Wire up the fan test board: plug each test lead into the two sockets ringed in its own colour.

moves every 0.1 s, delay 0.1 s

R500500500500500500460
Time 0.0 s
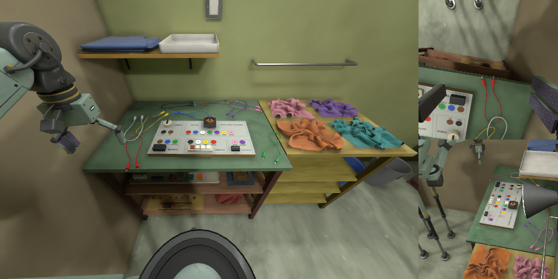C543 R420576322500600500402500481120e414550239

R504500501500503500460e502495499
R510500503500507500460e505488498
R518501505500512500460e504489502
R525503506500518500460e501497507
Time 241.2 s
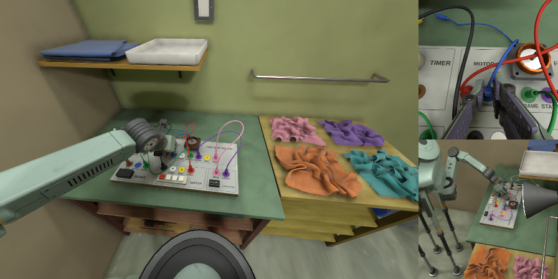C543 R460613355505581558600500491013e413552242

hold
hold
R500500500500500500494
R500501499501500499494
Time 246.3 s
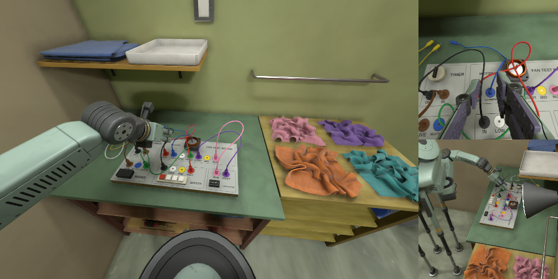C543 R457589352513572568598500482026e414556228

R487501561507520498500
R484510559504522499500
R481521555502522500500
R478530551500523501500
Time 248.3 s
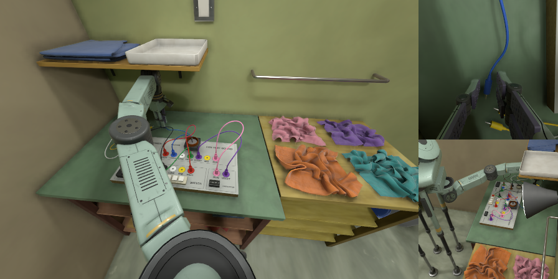C543 R435620411497600501466499406026e448568322

R500500500501504502500
hold
hold
hold
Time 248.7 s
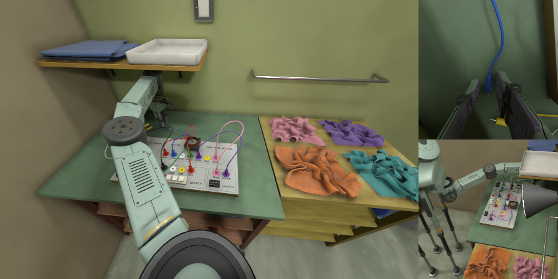C543 R435620411493600502459499409026e446567320

R499502500499502498494
R499506499498503495500
R499511499498504495500
R499513499499503496500
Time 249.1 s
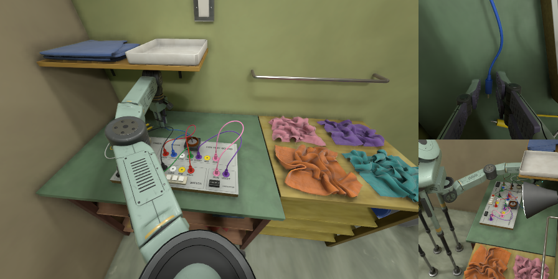C543 R435621411496600501457499410022e447568321

R499511500
R500508500500501499500
R500504500
hold
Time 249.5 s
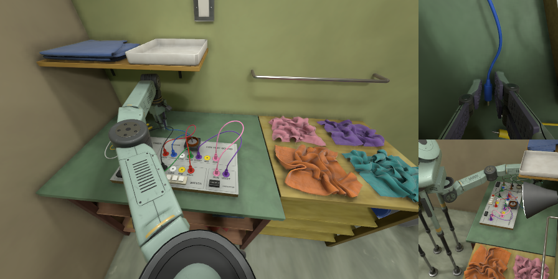C543 R434626411500600500454500411020e447571322

hold
hold
R500500500500500500491
hold
hold
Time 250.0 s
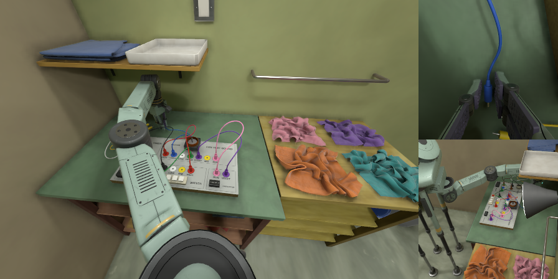C543 R434626411500600500454500411016e447571322

hold
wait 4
R501496499500498500500
R503490497500496500500
R504487495499491498500
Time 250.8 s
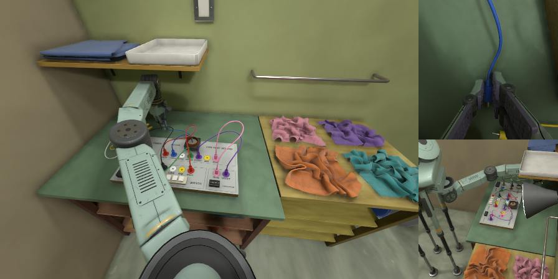C543 R435625411500600500455500411013e446570321

R504490495498484496500
R504493495498477493500
R504494495498472490500
R504493494498469487500
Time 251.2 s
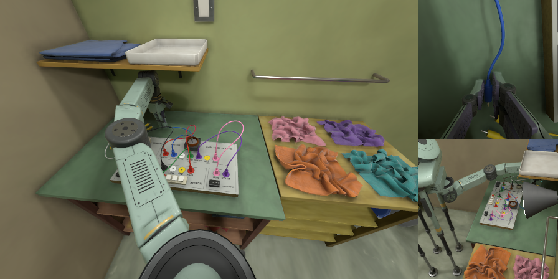C543 R436621409506600499474500403013e446569320

R504491494499468483500
R505489493502469480500
R505486492504469479500
R507482490507470478500
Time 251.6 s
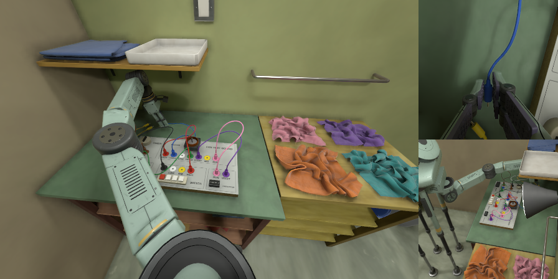C543 R438617406530595508525501403013e434572311

R510478488510472477500
R512473484513473477500
R514468482516474478500
R518463477516472482500
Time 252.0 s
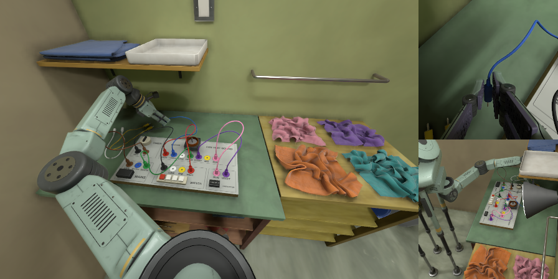C543 R443608401549579538561500421013e416579285

R522462471513470487500
R525462463510469491500
R526464455508470495500
R522473448504477497500
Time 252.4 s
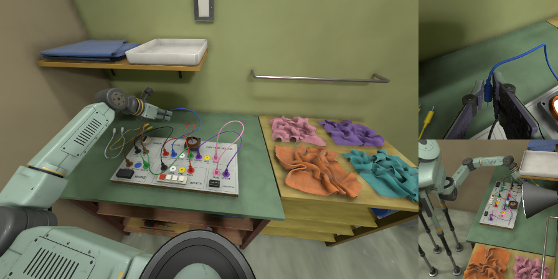C543 R450594390539563567586500450013e409577263

R514485441499487499500
R503493436495495501500
R497497433492500502500
R490501435491505502500
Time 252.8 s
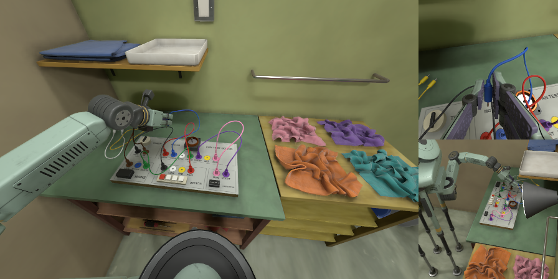C543 R456586363522563575596501471013e411563231

R481506439492512502500
R471510444494515501500
R462515450497512500500
R456521461500505500500
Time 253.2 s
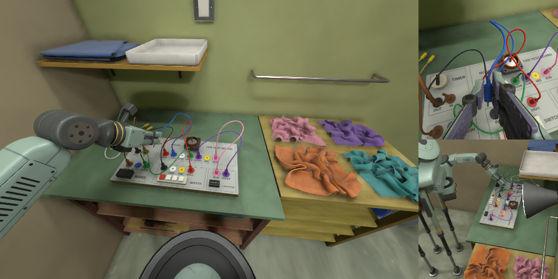C543 R449588341529569566591500460013e414573216

R450528474502496499500
R451533490506489497500
R460538508511483495500
R475536522512483496500
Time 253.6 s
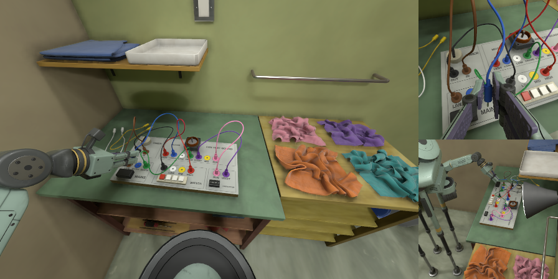C543 R428600330527564572594500465013e422595200

R491529529509489497500
R501521529505495499500
R505515523
R505509515
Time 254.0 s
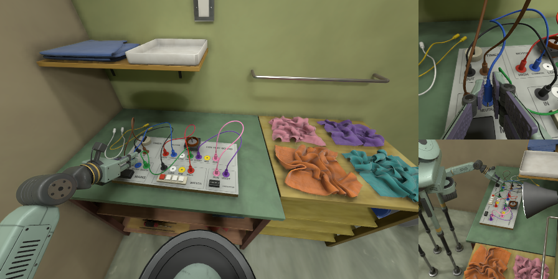C543 R425611340518554582598500479013e422602204

R503504507
hold
hold
hold
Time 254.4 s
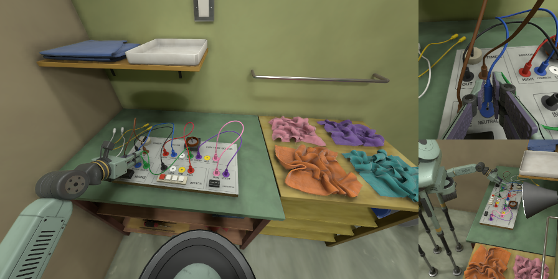C543 R426613343518555582598500479013e421602205

hold
hold
hold
hold
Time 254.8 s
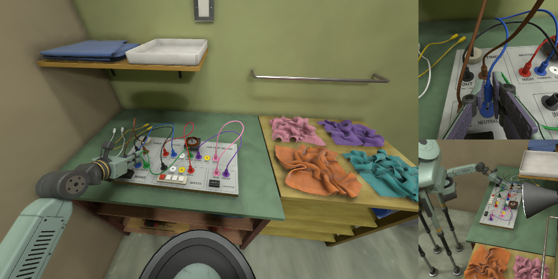C543 R426613343518555582598500479013e421602205

R499503499
R499505498
R499506499
R500505500
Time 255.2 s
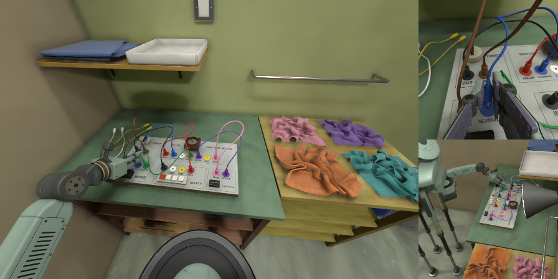C543 R425614343518555582598500479013e421603205

R500504500
hold
R500500499496500501500
R499499498491500502500
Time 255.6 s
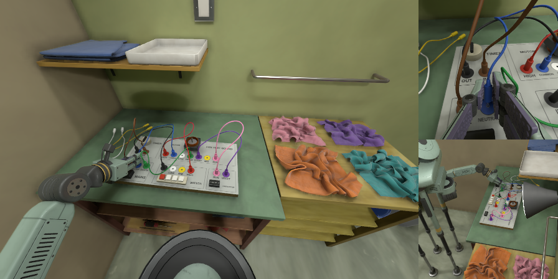C543 R425615343518555582598500479013e421603205

R499499497487500503500
R499499496486500503500
R499499496485500503500
R499499496485500503500
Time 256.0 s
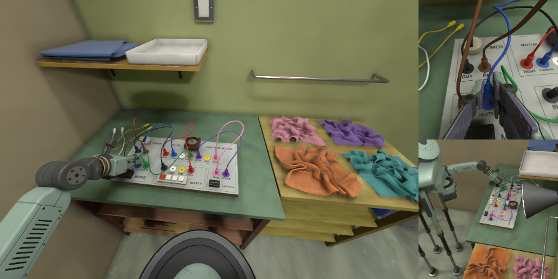C543 R425615342516567572598500479013e417592209

R499499497486500503500
R499500497489500503500
R500500498494500502500
R500500499
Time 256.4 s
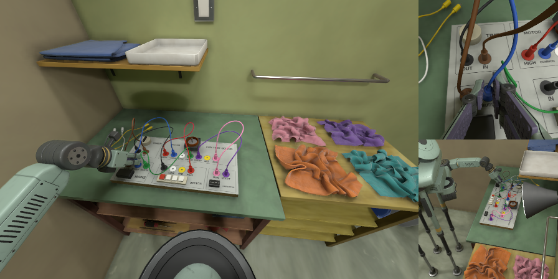C543 R425614340513581558598500479013e414579215

hold
hold
hold
R500500500500500500494
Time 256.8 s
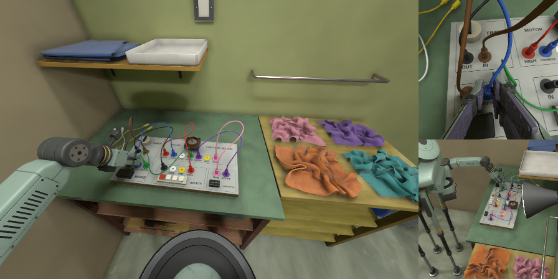C543 R425614340512582556598500479013e413578216

R500501500500500499494
R500501500500500499494
R500503500
R500505500
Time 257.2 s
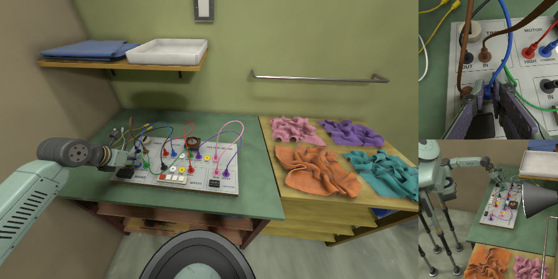C543 R425614340513581557598499479012e413579216

R500507500
R500508500
R500508500
R500510500
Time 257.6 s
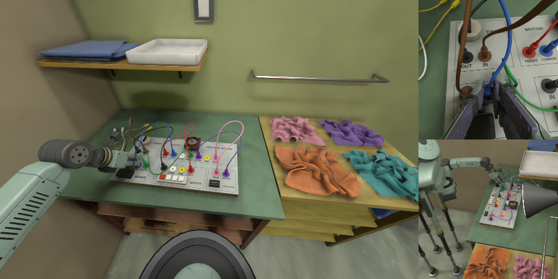C543 R425616340513581557598499479012e413580216

R500512500
R500513500
R500513500
R500515500
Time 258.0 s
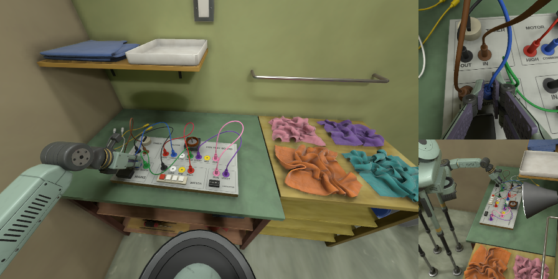C543 R425617340513581558598500479012e413581216

R500501501499500500500
R500498501
hold
hold
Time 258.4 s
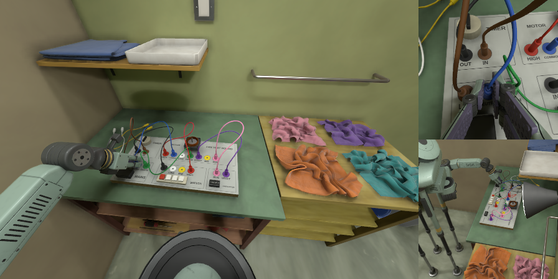C544 R425618340513581557598499479012e414580215

hold
hold
R500500500500500500500
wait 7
R500500500500500500514
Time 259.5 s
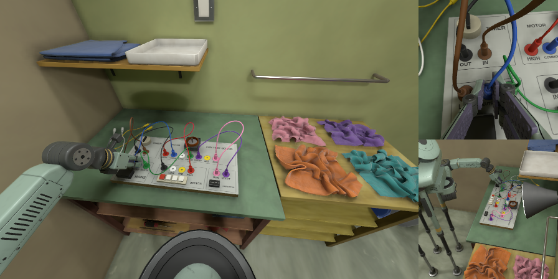C543 R425618340513582556598499479012e413580216

R500499500
R500497500
hold
hold
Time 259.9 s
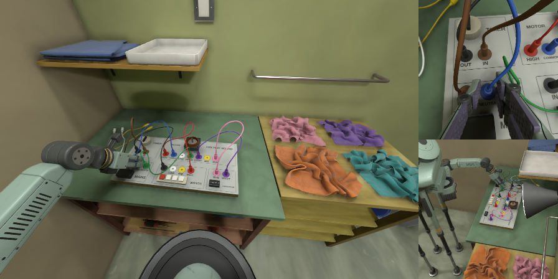C543 R425617340513581557598499479026e413580216

R500499500
hold
R499495497
R498491493
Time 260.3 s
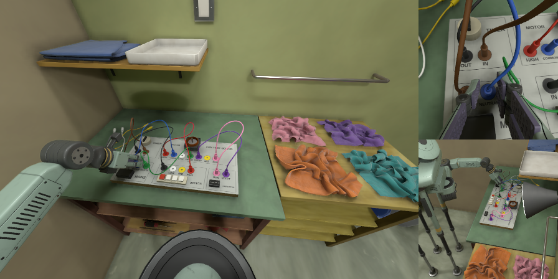C543 R425617340513582556598499479026e413580216

R497483487
R496476482
R497468475498501501500
R500463468495502501500
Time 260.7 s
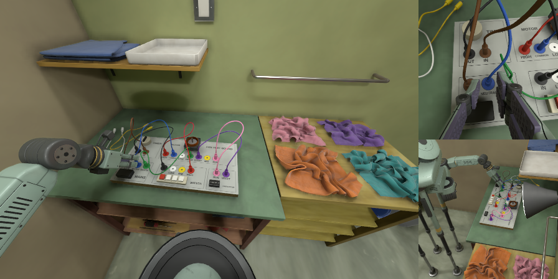C543 R423609334513582556598500479026e415577212

R513462467489505503500
R529464469483509505500
R546474478480512506500
R558486486480513506500
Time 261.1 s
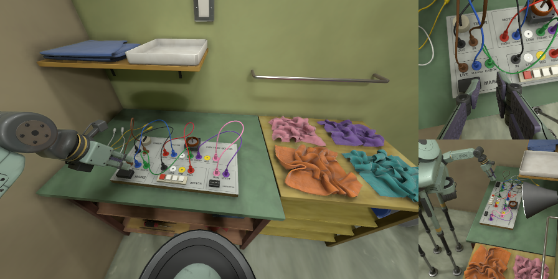C543 R434592320512592537595501468026e419560211

R561495492483513506500
R556499495487512505500e495477541
R548500497490510504500e492489539
R540500498493508503500e495491534
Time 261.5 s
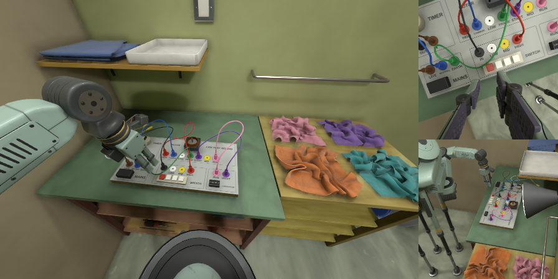C543 R456591318508598517588500453026e417548226

R530500499496505501500e496496526
R521500499497503500500e493506522
R512501500499502500500e494509516
R505501500e497506507
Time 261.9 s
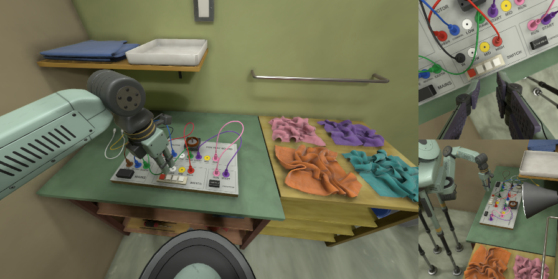C543 R466591318508599512586499449026e415548234

hold
hold
hold
R501500501 B500501500
R505499501 B500504500
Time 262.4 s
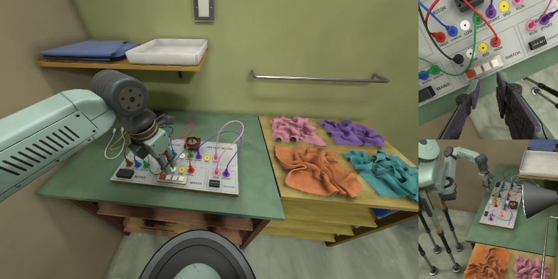C543 R466591318507599512586500448026e415549235

R508500501 B500508500
R511500501 B501511501
R513500502 B501513501
R514500502499501500500 B501513501
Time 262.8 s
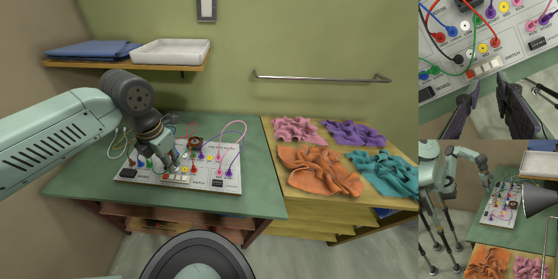C543 R470591318507599512586500448026e416548237

R514500501 B500513501
R512500501 B500512501
R508500501 B501509500
R505500501 B501505500
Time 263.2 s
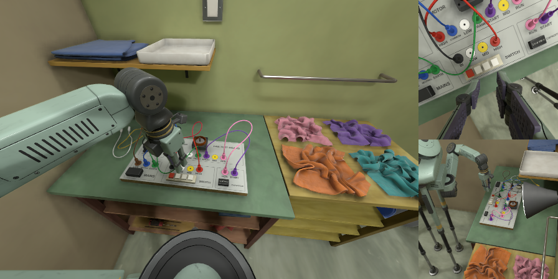C543 R476591319507599511585500448026e416545242

hold
R501500500
hold
hold
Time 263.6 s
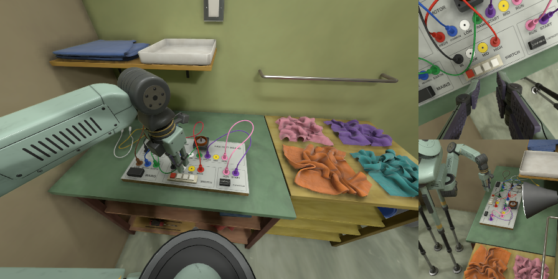C543 R476591319507599511585500448026e416544242

hold
R507500500500502500500e497506511
R516500499500504501500e495510522
R526501499499507501500e499503530
R533501499498509501500e502501539
